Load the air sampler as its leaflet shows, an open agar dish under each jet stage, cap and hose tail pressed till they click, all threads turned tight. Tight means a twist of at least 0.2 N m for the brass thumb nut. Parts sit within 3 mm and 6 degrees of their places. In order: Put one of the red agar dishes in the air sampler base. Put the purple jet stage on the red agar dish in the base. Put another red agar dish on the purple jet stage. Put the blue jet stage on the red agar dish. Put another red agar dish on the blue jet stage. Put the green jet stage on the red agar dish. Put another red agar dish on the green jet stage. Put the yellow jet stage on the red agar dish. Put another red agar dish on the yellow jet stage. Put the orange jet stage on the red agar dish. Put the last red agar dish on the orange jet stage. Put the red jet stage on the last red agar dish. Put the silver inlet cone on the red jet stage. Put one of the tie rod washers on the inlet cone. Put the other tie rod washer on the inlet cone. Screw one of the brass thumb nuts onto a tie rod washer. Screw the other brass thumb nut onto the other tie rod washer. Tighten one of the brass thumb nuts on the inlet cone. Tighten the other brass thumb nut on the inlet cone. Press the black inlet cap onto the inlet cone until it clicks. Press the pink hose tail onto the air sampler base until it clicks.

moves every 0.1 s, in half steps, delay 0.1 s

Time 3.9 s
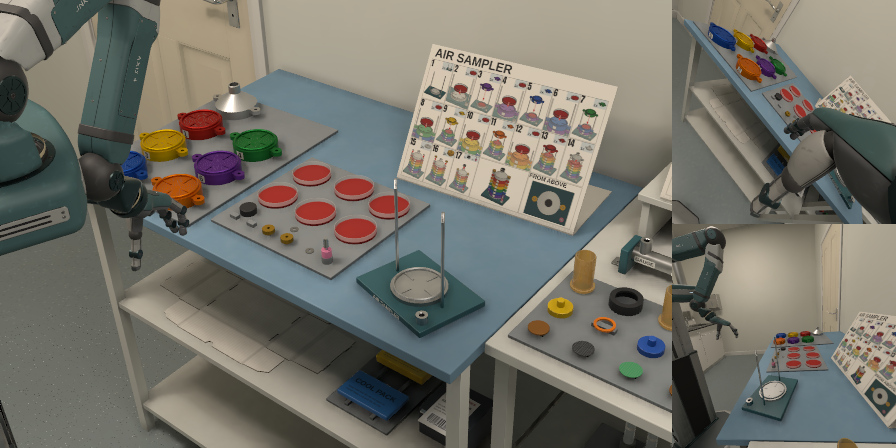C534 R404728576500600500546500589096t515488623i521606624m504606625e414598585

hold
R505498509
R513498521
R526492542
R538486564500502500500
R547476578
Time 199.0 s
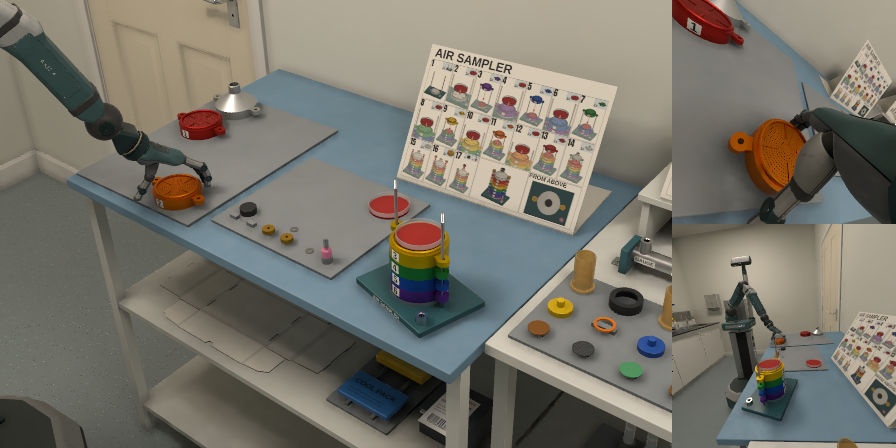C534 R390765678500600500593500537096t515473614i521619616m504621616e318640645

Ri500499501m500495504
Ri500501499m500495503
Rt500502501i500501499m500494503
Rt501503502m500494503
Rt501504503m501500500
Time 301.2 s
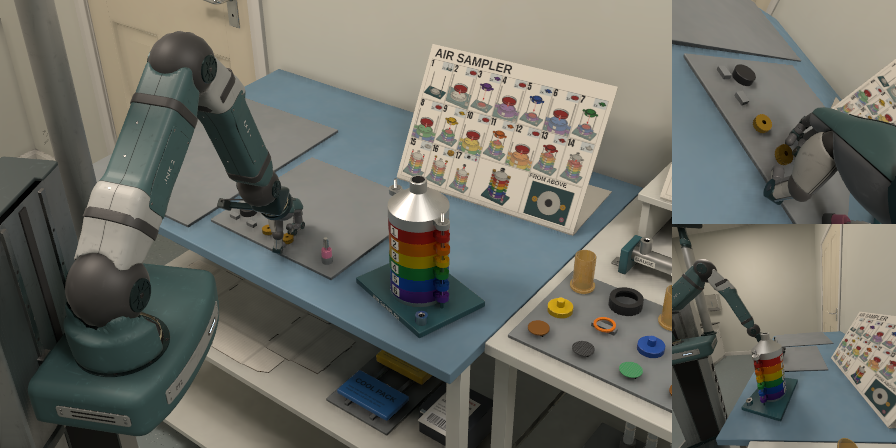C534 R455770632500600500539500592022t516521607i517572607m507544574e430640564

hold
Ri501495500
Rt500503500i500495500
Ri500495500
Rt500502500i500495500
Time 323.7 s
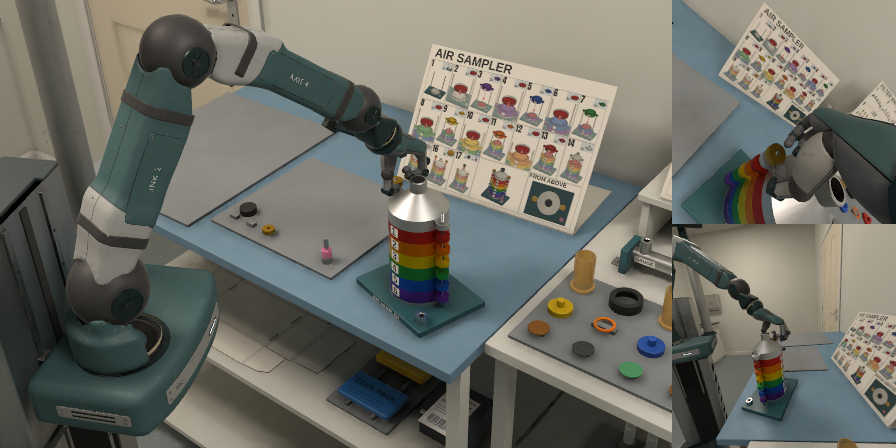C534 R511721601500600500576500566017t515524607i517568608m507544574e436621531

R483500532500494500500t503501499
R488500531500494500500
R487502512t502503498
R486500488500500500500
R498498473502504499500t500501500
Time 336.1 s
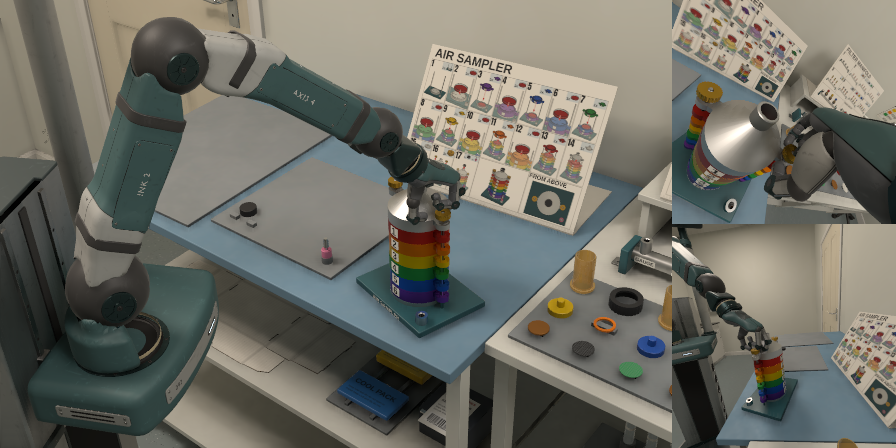C534 R525720573501600500588500547017t518525607i518570608m507543570e436618521

R508500466500508500500
R503500470500506500500i500496499
R520500492
R540500515i500497499
R526502523500498500500i499500500m500500501
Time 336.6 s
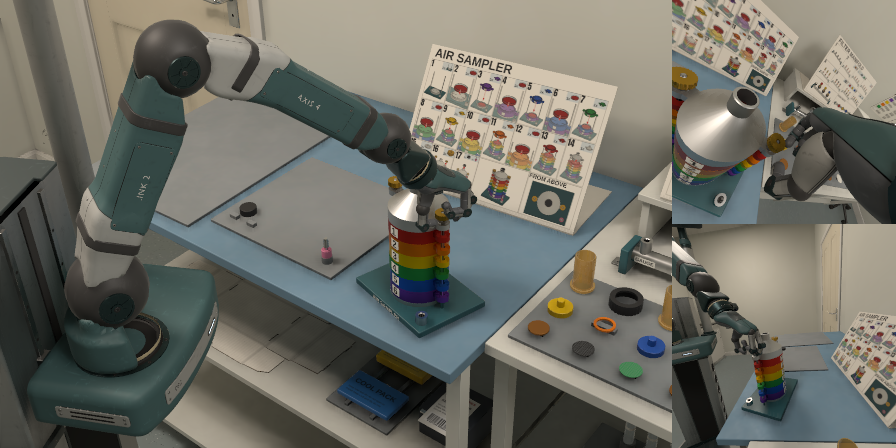C534 R531720569500600500590500544016t518525607i517567607m507544572e439620521

R498500520500496500500i500501500
R479496521500494500500t500501500m500500502
R482498529500494500500
R492500534500494500500t502501499
R495498531500494500500
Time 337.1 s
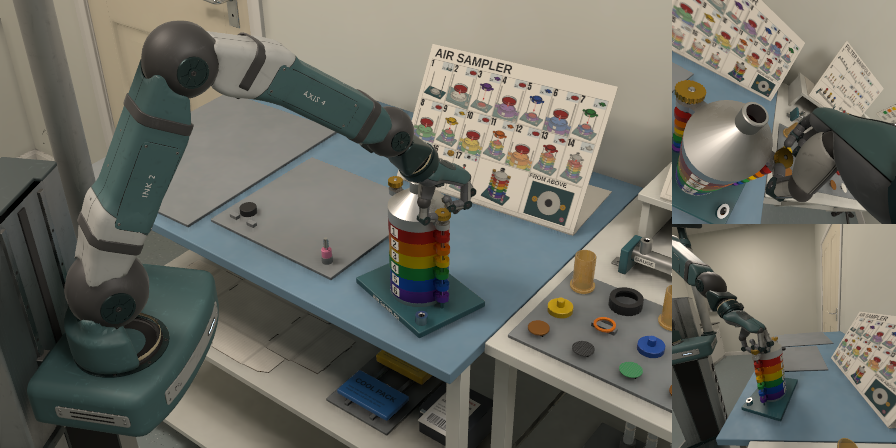C534 R528720576500600500588500548017t517524607i517568607m507544574e439620523

R481498506
R463500480500500500500
R475500474502504499500
R504500480
R521502479500506500500
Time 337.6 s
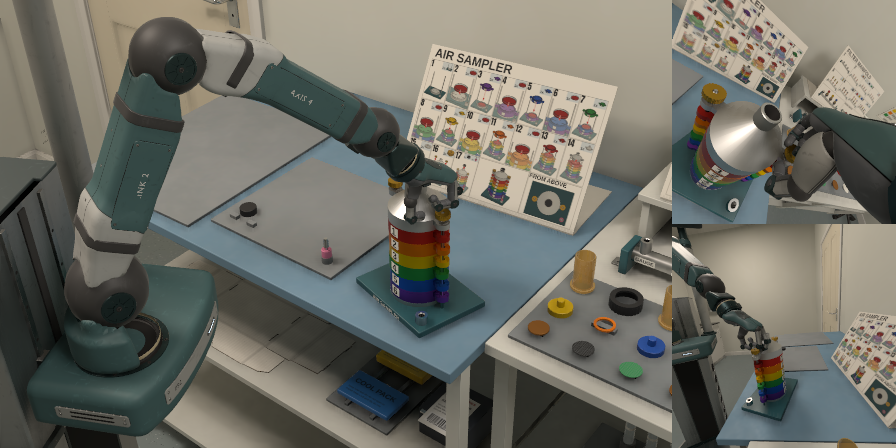C534 R524720574501600500588499548016t517525606i518569608m507544574e436618522

R518502469500506500500
R508500464500506500500
R503500470501506502500i500497500
R520500492i500496499
R540500515i500497500
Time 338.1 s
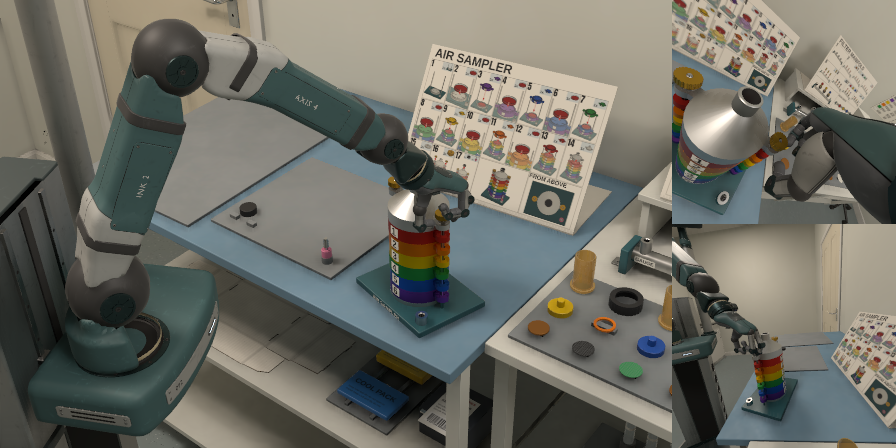C534 R528720568500600500590500543016t518525606i517568608m507544574e437619520

R527502521500498500500i500499500
R498502520500496500500i500501500
R479498521499494498500
R482498531499492498500
R492498534500494500500
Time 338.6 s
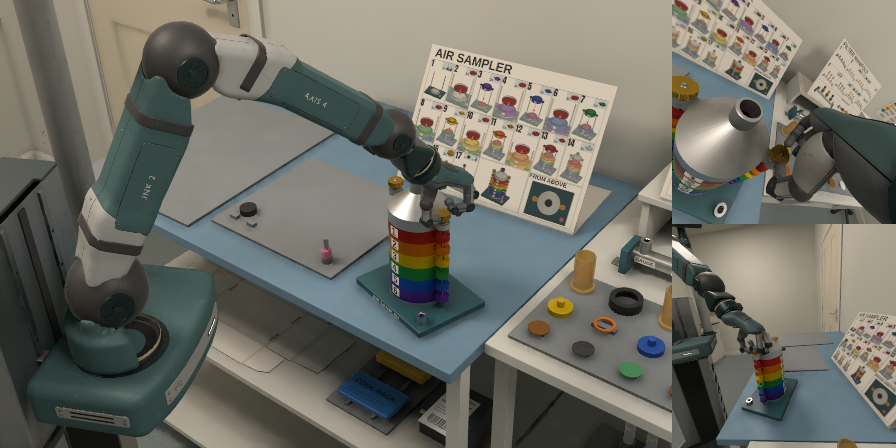C534 R528720574500600500588500547017t516524607i517568607m507544574e439620523

R497496530500496500500
R480500504
R463502480t500501500
R475500474500502500500
R505500482500504500500
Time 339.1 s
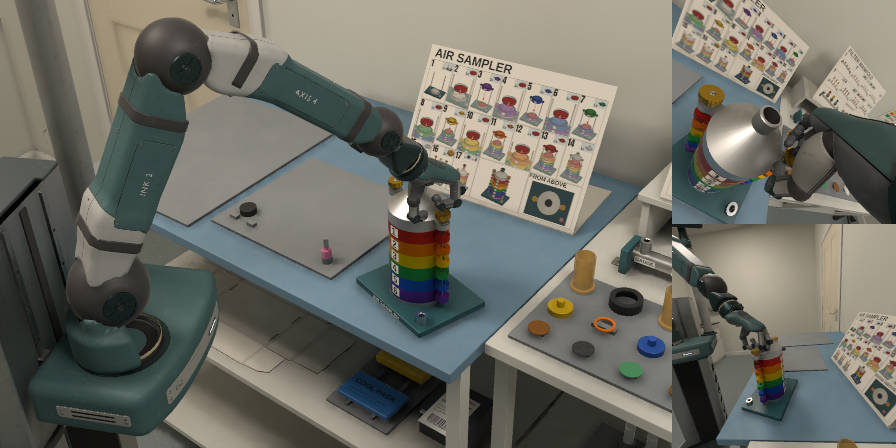C534 R523720574501600500587499548016t518526606i517570608m507544574e436618522

R521502479500506500500
R518500471500506500500t499500500
R508500477i499498500
hold
Ri500496499
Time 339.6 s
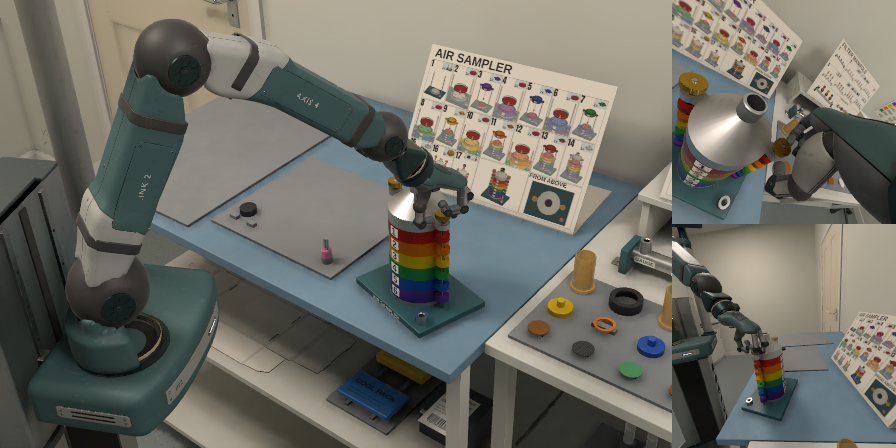C534 R527720570501600500589499546017t517526606i517571608m507544574e437618521

R499500498501502502500i500496499
Ri500496499
R499500498500500500500
Ri500496499
R497500497i500496499
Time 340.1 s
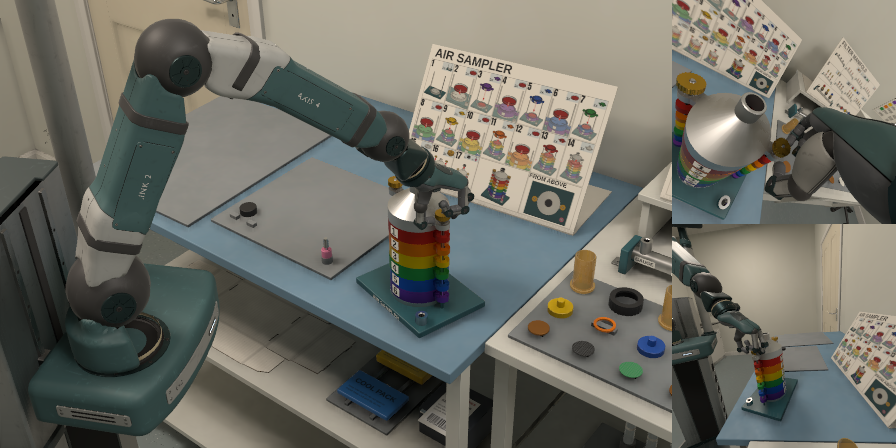C534 R527720570500600500589500545016t517526606i517570608m507544574e437619521

R496502487500502500500i500495499
R499502477500504500500
R520500492
R538500516
R526502523500498500500i500501500
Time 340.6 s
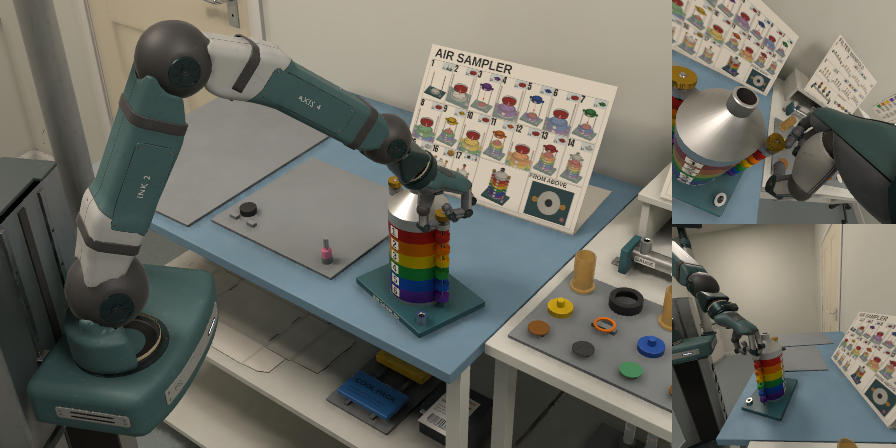C534 R530720569500600500590500543014t517526606i517565607m507544574e439620521

R496500520500496500500i499503500
R479496521500494500500t501500500i500503500
R482498529500494500500i500502500
R493500533500494500500t503500499
R497498530
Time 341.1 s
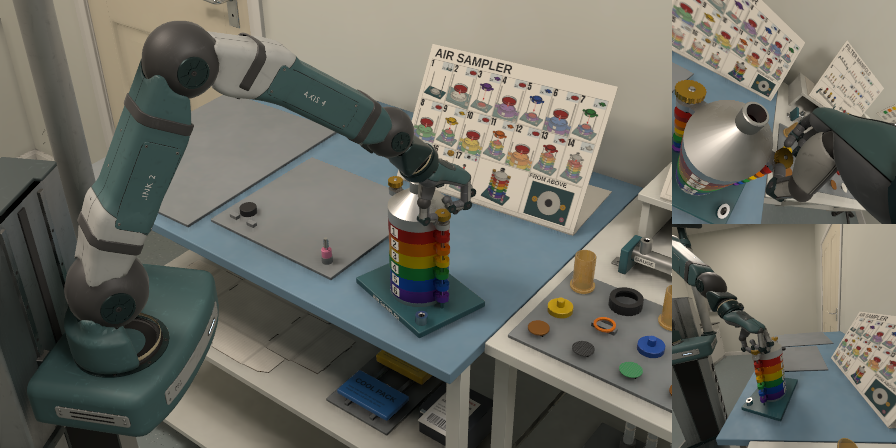C534 R528720576500600500588500548017t517524607i517568607m507544574e439620523

R481498506500498500500t502502499
R463500480
R473500475t500501500
R502500480500504500500t499500500
R521502479500506500500
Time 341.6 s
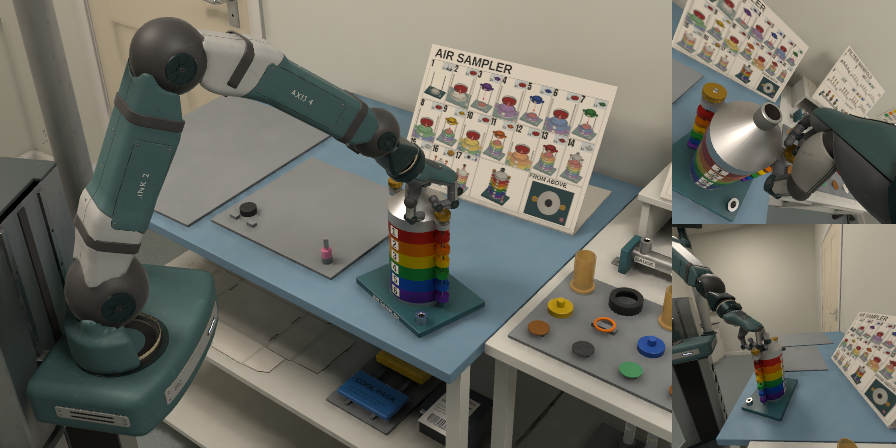C534 R524720574500600500588500548016t518526606i518569608m507544574e436618522

R520502469500508500500
R508500464500508500500i499498500
R503500470500506500500
R521500494i500496499
R540500515
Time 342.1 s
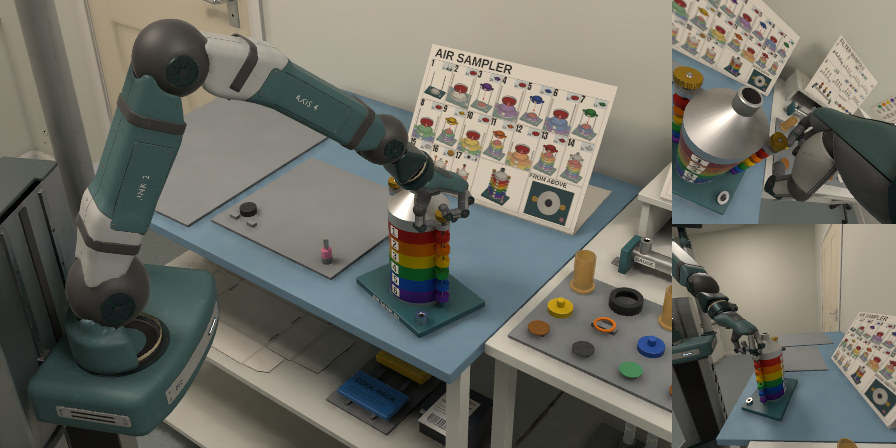C534 R528720568501600500590499544016t517525606i517568608m507544574e437619520

R525502522500498500500i500499500
R498502520500496500500i500501500
R479498521500494500500
R482498531500494500500
R492498534500494500500
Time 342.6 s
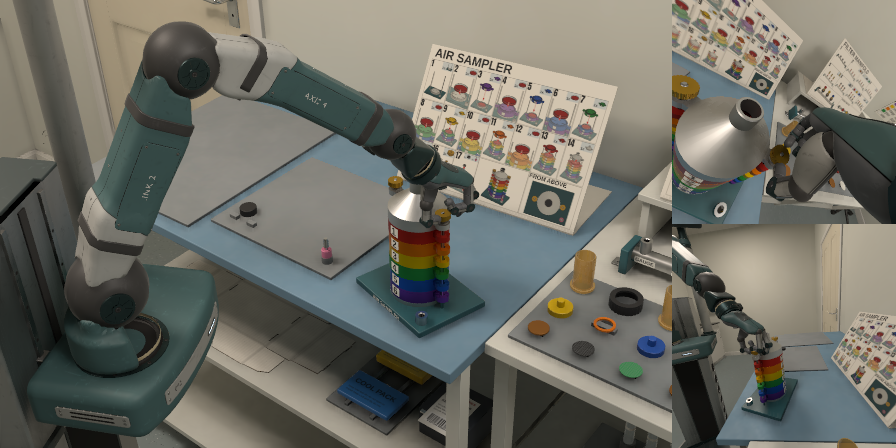C534 R528720574500600500588500547017t516524607i517568607m507544574e439620523

R497496530500494500500
R480500504500498500500t501502499
R463502480
R475500474500502500500t500501500
R504500480500504500500t499500500
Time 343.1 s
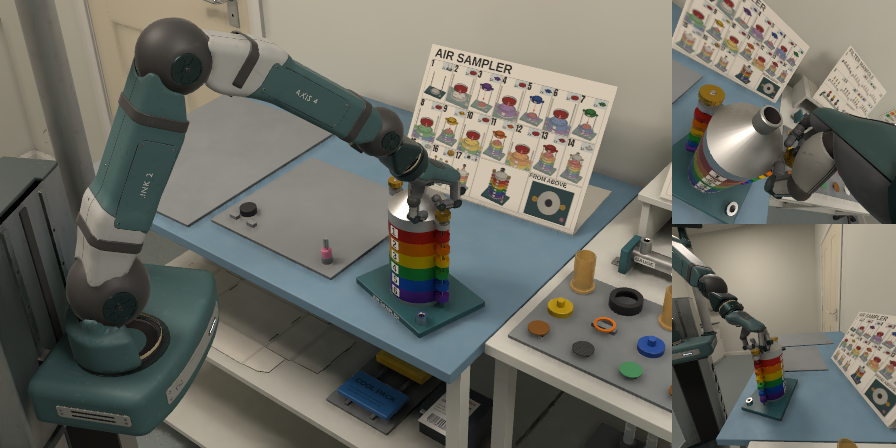C534 R523720574500600500587500549016t518526606i517569608m507544574e436618522

R521502479500506500500
R518500469500508500500
R508500464500508500500
R503502470500506500500i500496499
R521502494
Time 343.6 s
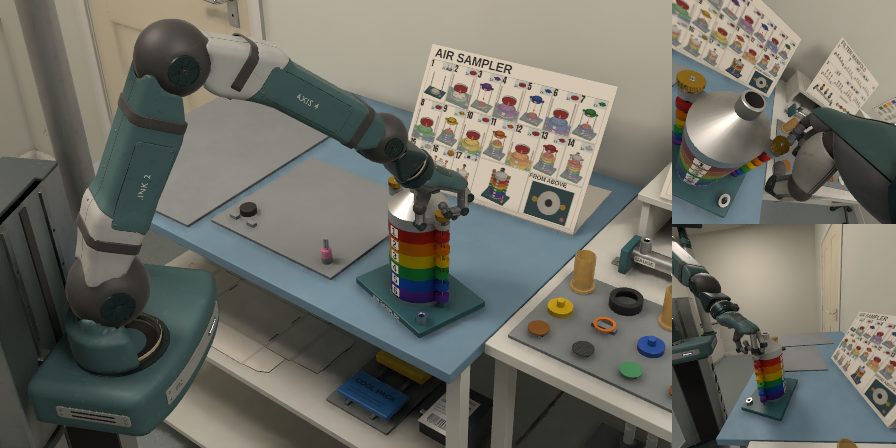C534 R527720568500600500590500544016t517526606i517570608m507544574e437618520

R540500515
R525500522500498500500i500500501
R498500520500496500500
R479498521500494500500i500501500
R483498528500494500500t502500500
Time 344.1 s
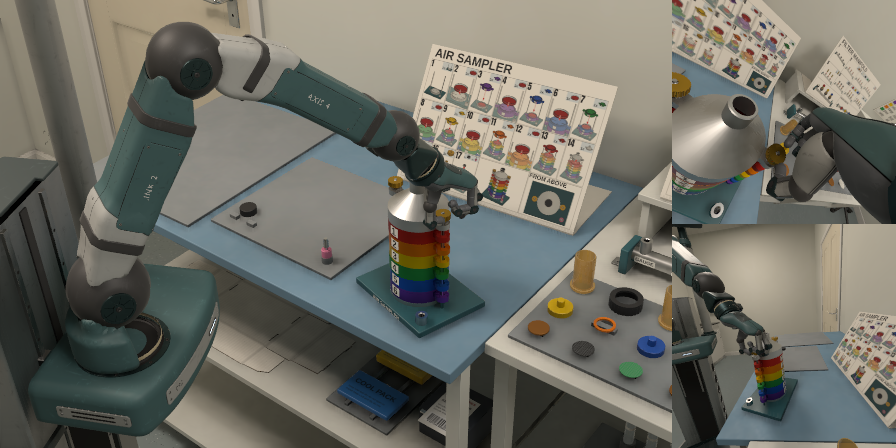C534 R529720572500600500589500546016t515525607i517568608m507544574e440620522

R492498534500494500500t503501500
R500496534500494500500
R502498520t502502499
R502498506
Rt500501499
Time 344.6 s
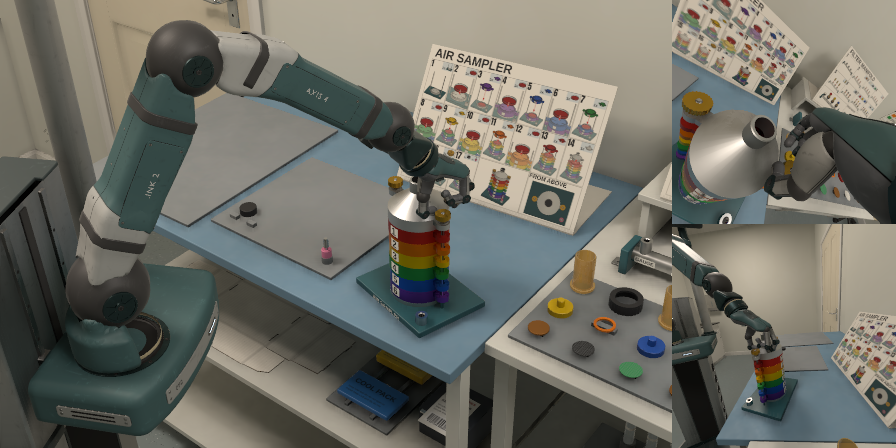C534 R528720578500600500587500549016t518525606i517569607m507544574e440621524

hold
R496502499
R477502486
R461502474t499500500
R477500473500502500500
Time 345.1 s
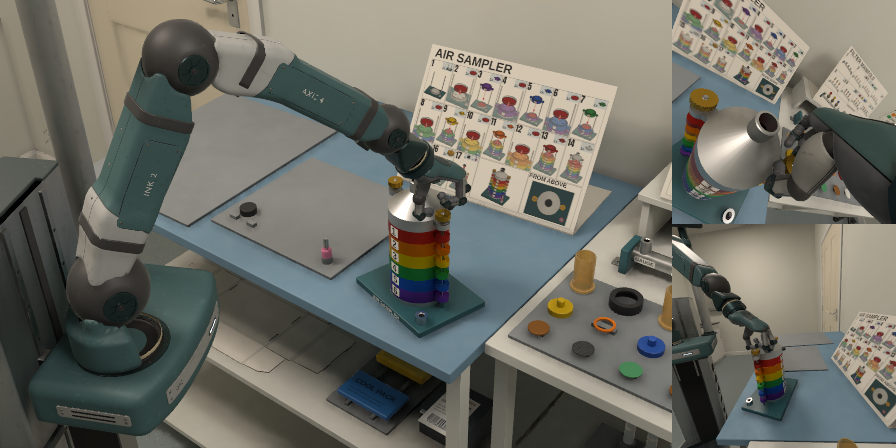C534 R524720576500600500587500549015t518526606i517569607m507544574e437619522

R506502479500504500500
R521502479500506500500
R518500469500508500500
R506500465500508500500i499498500
R503502470500506500500
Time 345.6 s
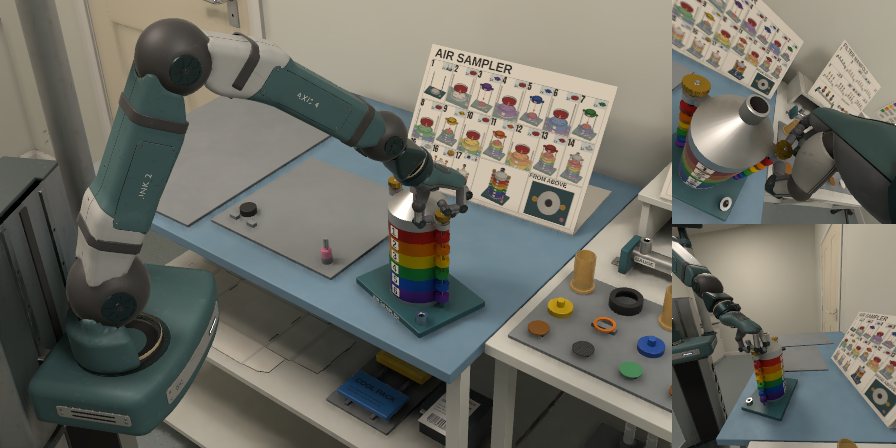C534 R527720570501600500589499545017t517526606i517571608m507544574e437618521

R522502491i500496500
R540500515
R525502522500498500500i500499500
R498500520500496500500i500501500
R479496521500494500500t500500501
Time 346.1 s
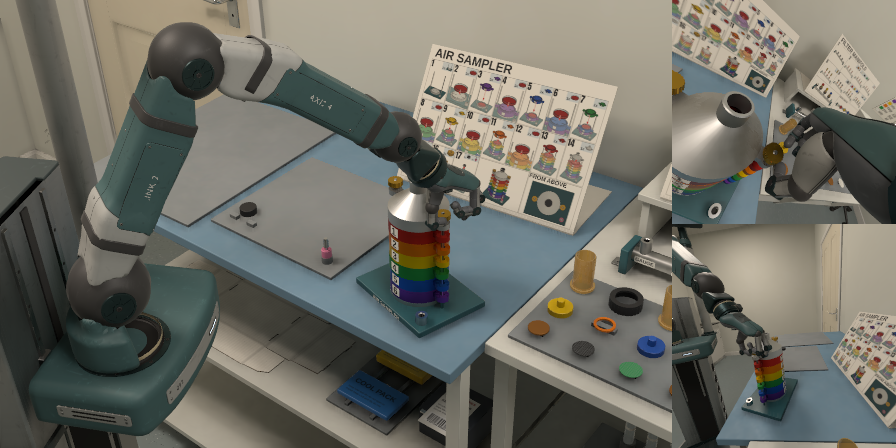C534 R531720571500600500589500545015t515525606i517568608m507544574e440620522

R482498529500494500500t502500501
R492498536500494500500t503500500
R497498530500494500500
R481500506
R463502480500500500500t500501499
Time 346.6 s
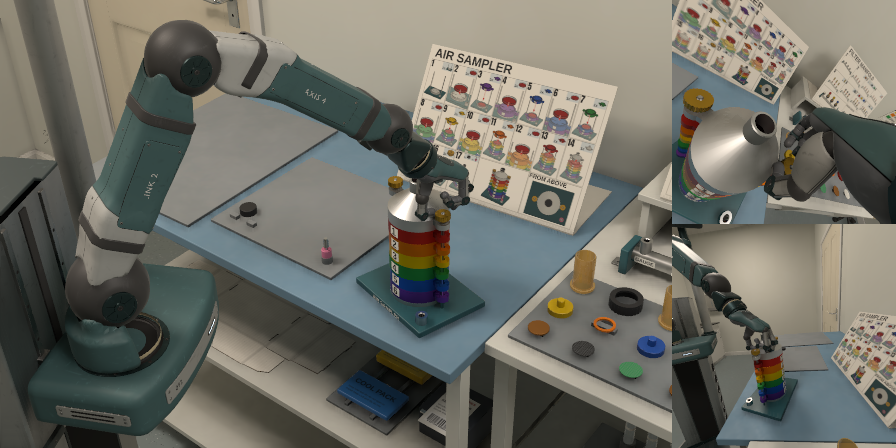C534 R527720577500600500587500549016t518525607i517569608m507544574e438620524

R475500474502502499500
R504500480500504500500t499500500
R521502479501506502500
R518502469501508502500i500499499
R506500465500508500500i500498499
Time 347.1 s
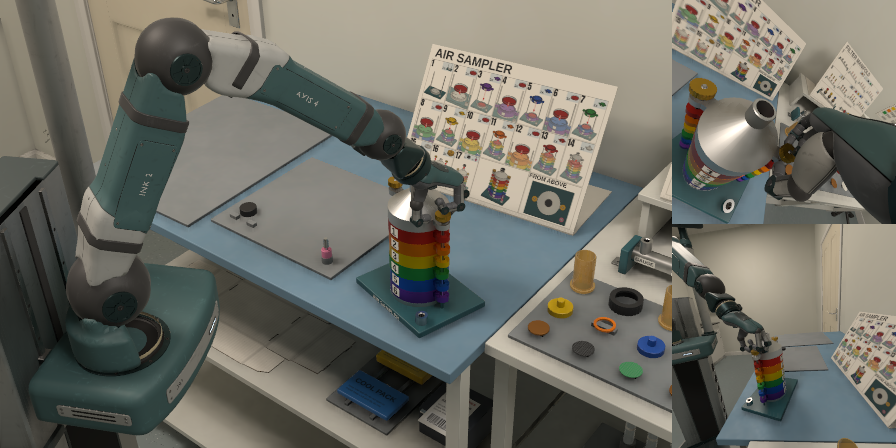C534 R526720572500600500589500546017t517525606i517571608m507544574e437619521

R503500470
R522500491i500496499
R540500515i500497499
R525502522i500499500
R496500520500496500500i500501500
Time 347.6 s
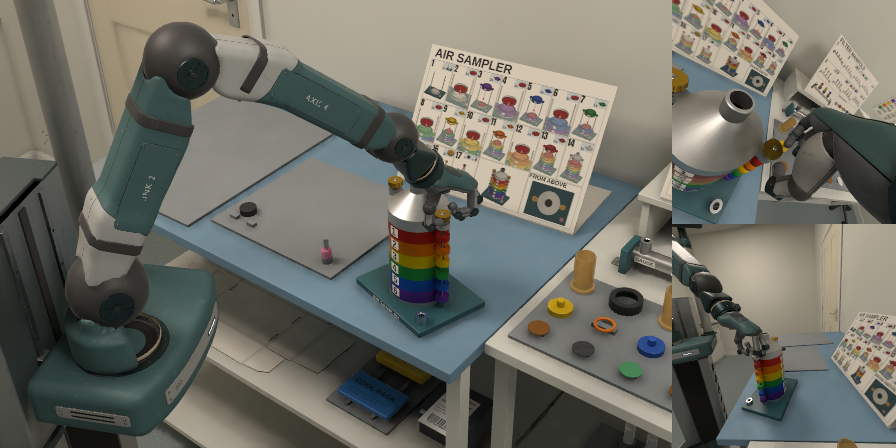C534 R532721571500600500590500544016t516525606i517567607m507544574e440620522

R479498521500494500500
R483498528500494500500t502501500
R492500534500494500500
R495498531t503502499
R481498506500498500500
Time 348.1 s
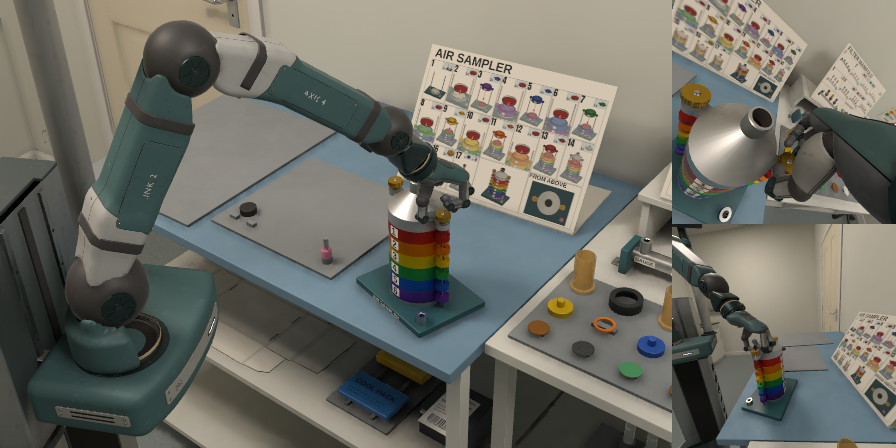C534 R528720577500600500587500548017t517525607i517569607m507544574e439620524

R463500480
R475500474500502500500t499500500
R504500480500504500500
R521502479500506500500
R518502469500506500500
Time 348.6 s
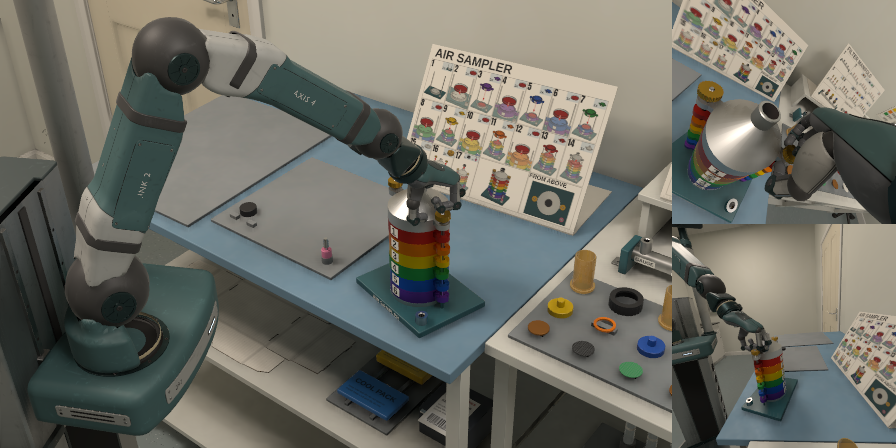C534 R525720573500600500588500547016t517526606i517570608m507544574e437619522

R508500464500506500500i499498500
R503500470500506500500i500496500
R520500492
R542500514
R536502516i500500499
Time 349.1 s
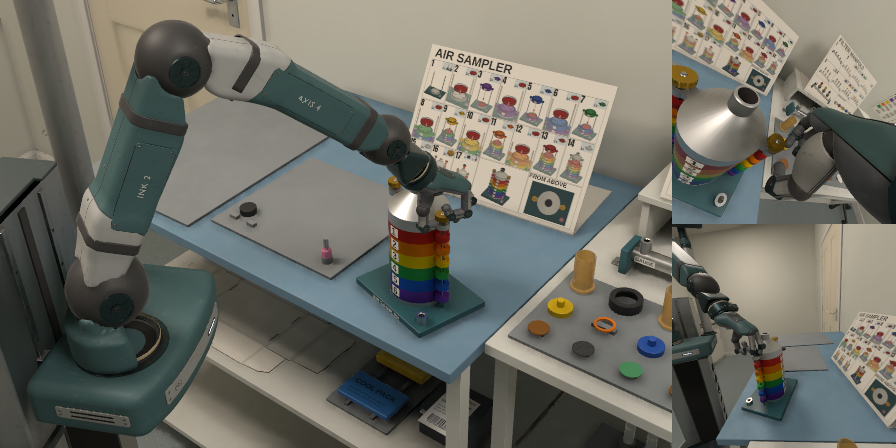C534 R531720569500600500590500543015t517525606i517567608m507544574e440620521

Ri500501500
R500498500
hold
hold
hold
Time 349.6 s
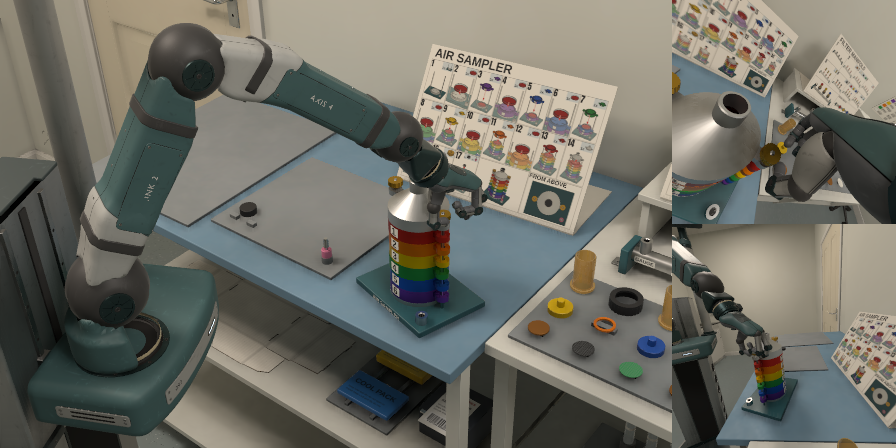C534 R533721570500600500590500544016t517525606i517568608m507544574e441621522

hold
Rt501500500
hold
hold
R490500507500498500500
R481502514500496500500
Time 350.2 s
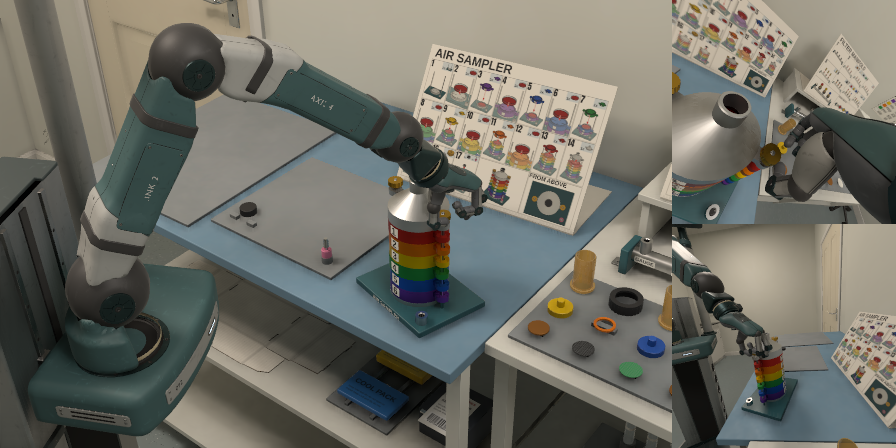C534 R532721571500600500590500544016t516525606i517568608m507544574e441620522

R479500521500494500500
R483500528500494500500t503500500
R493498533500494500500
R497498530500496500500t503501499
R481498506
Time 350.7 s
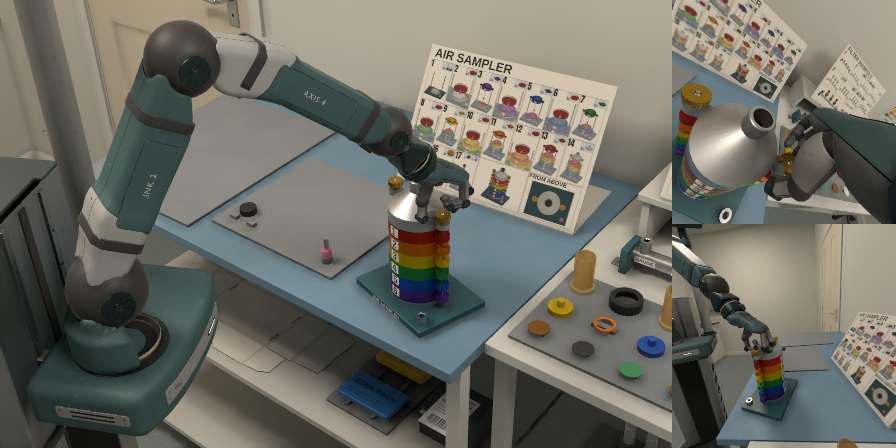C534 R528720578500600500587500549016t518525607i517568608m507544574e439620524

R463502480t501501499
R475500474500502500500t500501500
R504500480500504500500t499500500
R521502479500506500500
R518502471500506500500t499500500
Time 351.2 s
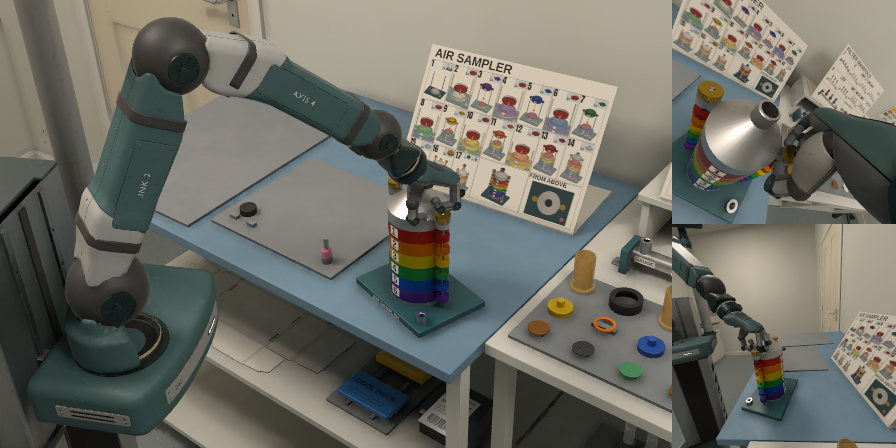C534 R525721573501600500588499547016t518525606i517570608m507544574e437619522

R508500464500506500500
R503500470501506502500i500497499
R520500492
R540500515i500497499
R527502521500498500500i500499500
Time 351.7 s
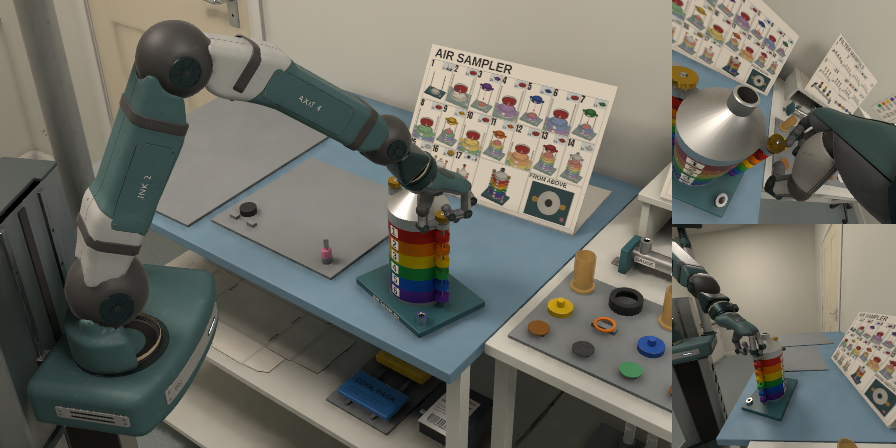C534 R530721570500600500590500543016t517525606i517568607m507544574e440620522

R498502520500496500500i500501500
R480498523499494498500i500501500
R482498531499492498500
R493498533500494500500
R497496530500496500500t502502499
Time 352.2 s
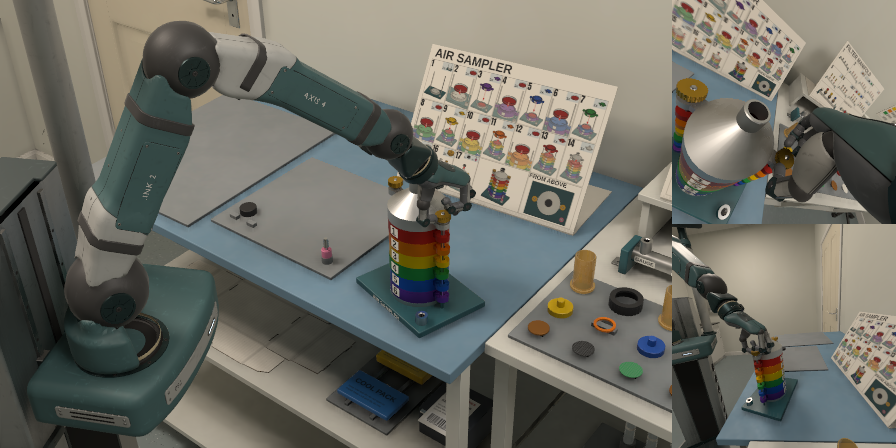C534 R528721576500600500588500548017t517524607i517568607m507544574e439620524

R480498504
R463502480
R475502474500502500500
R505500482500504500500t499500500
R519502480500506500500
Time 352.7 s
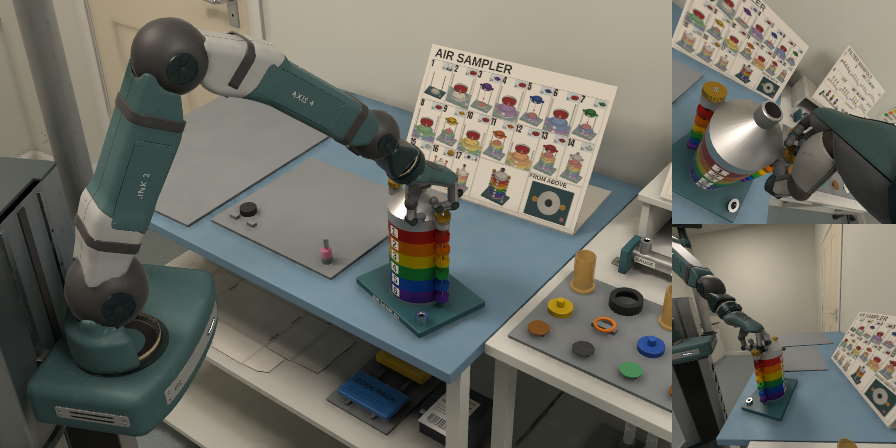C534 R524721574501600500588499548015t518526606i518569607m507544574e436619522

R518502469500506500500
R508500464500506500500
R503500470501506502500
R520500492i500496499
R540500515
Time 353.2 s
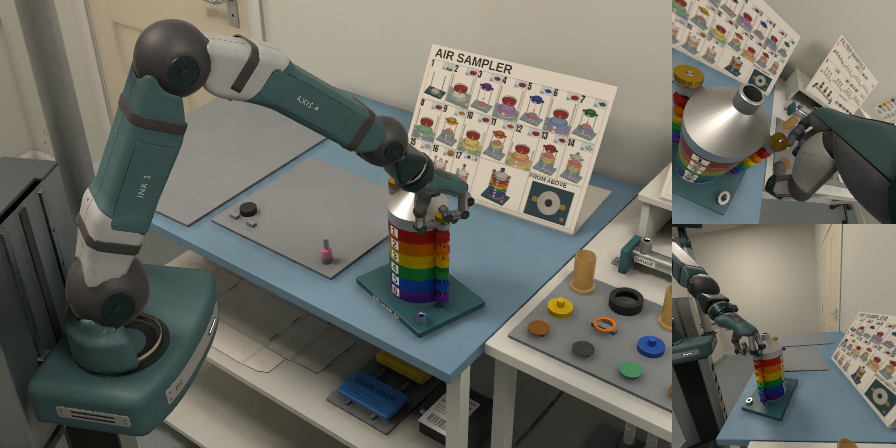C534 R528721568500600500590500543015t517526606i517569607m507544574e438619521

R528502523500498500500i500499500
R498500520500496500500i500501500
R479498521499494498500t501500500
R482498529499494498500
R492498536500494500500t504500500
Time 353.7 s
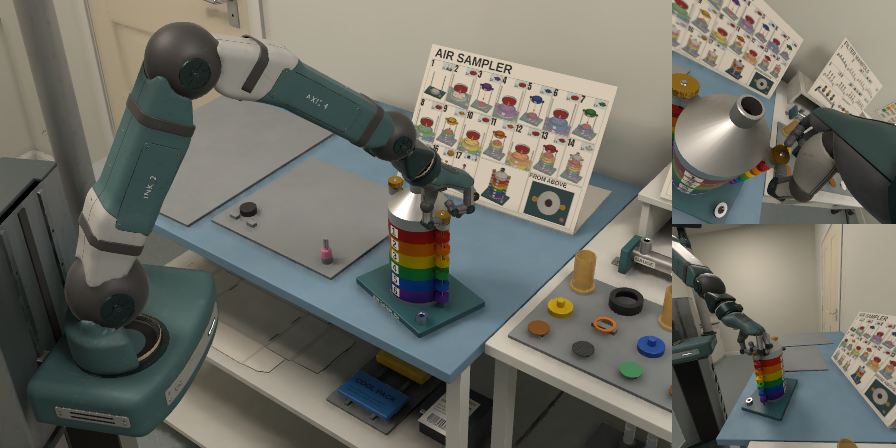C534 R528721574500600500588500547017t514524607i517569607m507544574e440620523

R498496534500494500500
R491498513t503502499
R483500491500500500500
R490502474500504500500
R507504469500506500500t499500500
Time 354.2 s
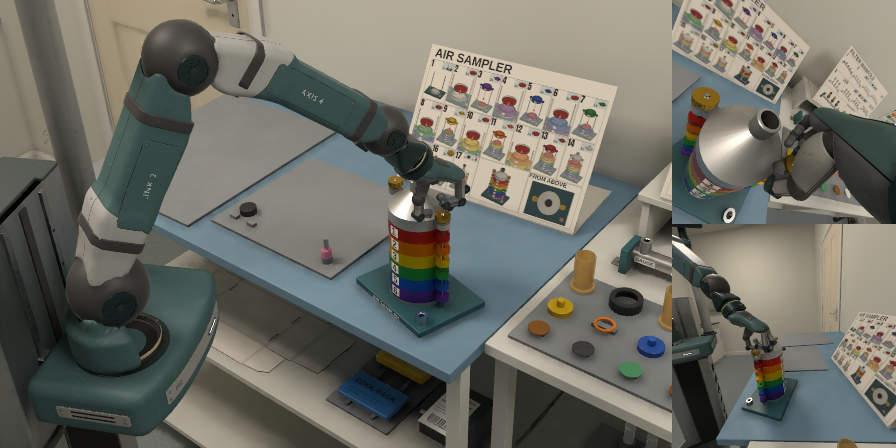C534 R526721576500600500588500548016t519526606i517569607m507544574e438620523

R512504478500506500500
hold
hold
hold
R499476498
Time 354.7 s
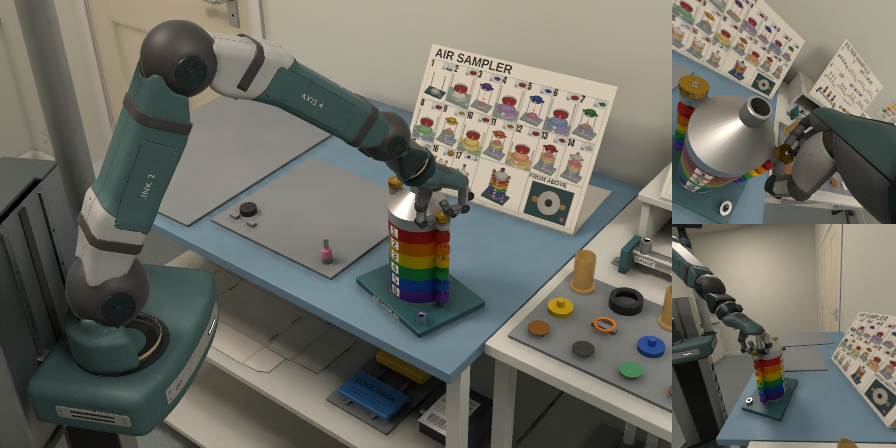C534 R527721573500600500589500546016t518526606i517569607m507544574e438620522

R498450501t499497500i500503500
R491424513500496500500
R480412531500492500500
R465426557500486500500
R450450576500482500500
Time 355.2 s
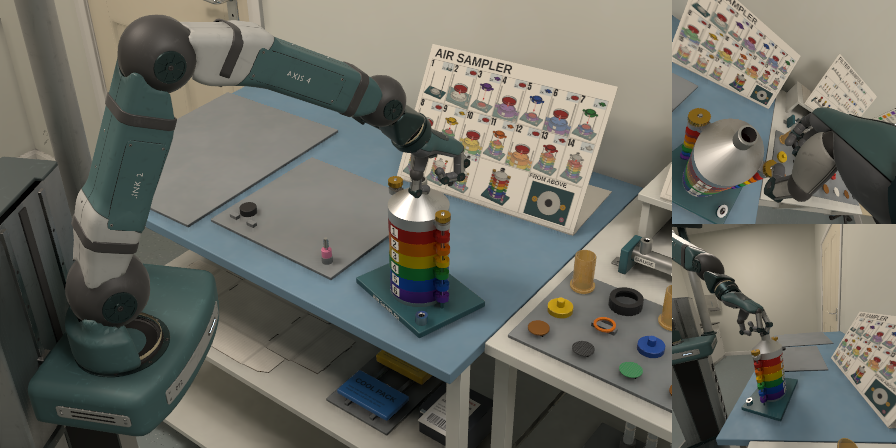C534 R523704579500600500586500551020t517523606i517572607m507544574e431616520

R442478591500478500500
R439502594500478500500
R447538581501482502500
R459564563501486502500
R476568537
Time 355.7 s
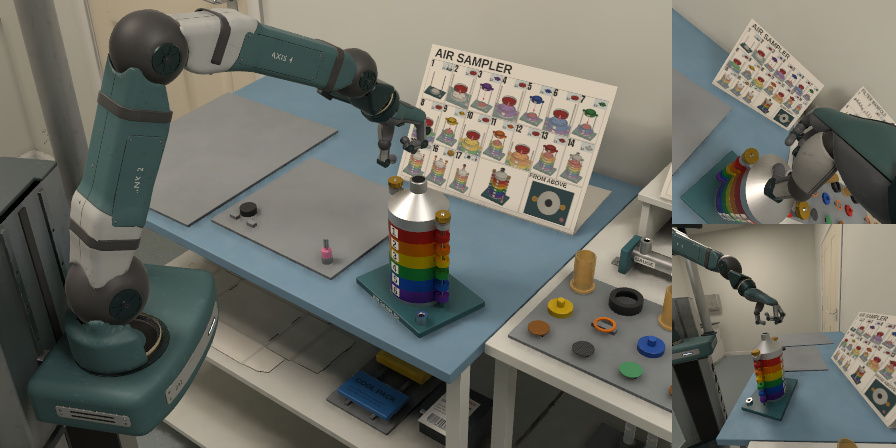C534 R510708599500600500576500565020t517523606i517572607m507544574e430617526

R488552516
R495528504
R498510501
hold
hold
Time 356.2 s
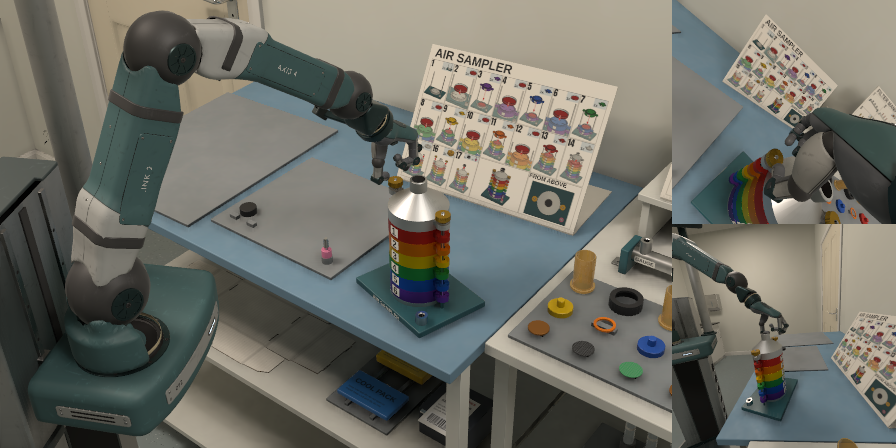C534 R509715601500600500575500566020t517523606i517572607m507544574e432619529

R500512500499498498500t500501500i500499500
R500522500t500504499i500496499m500500498
R500528500t500501500i500499500m499500500
R500524500t500503499i500497499m500500499
R500516500t500499501i500501501m500500501
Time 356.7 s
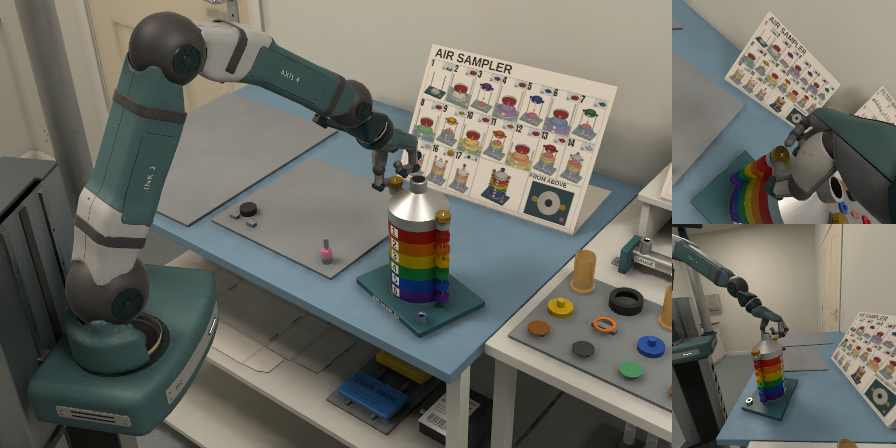C534 R509720601500600500575500566017t517525606i517569607m506544573e434620530

Rm500500501
hold
Rt500499500
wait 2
R488498510500498500500t500502499i500498499
R479498519501496502500t500504499i500496498m500500498
